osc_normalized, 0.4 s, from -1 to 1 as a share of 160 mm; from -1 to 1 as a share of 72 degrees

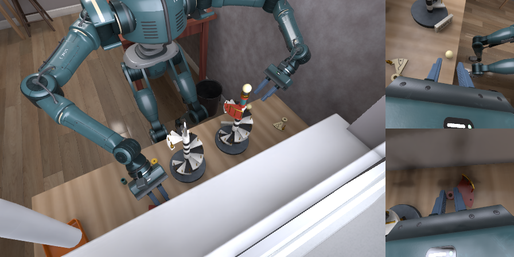R 649 -307 26, 70 12 -71, 14 -99 -2, 19. L 480 248 67, -4 -71 -71, -100 6 0, 37. Base. Camera 833 -307 677, -49 29 -82, 53 85 -1

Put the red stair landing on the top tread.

[0.000, 0.000, 0.044, 0.000, 0.000, 0.000, 1.00, 0.000, 0.000, 0.000, 0.000, 0.000, 0.000, 0.32, 0.000, 0.000, 0.000]
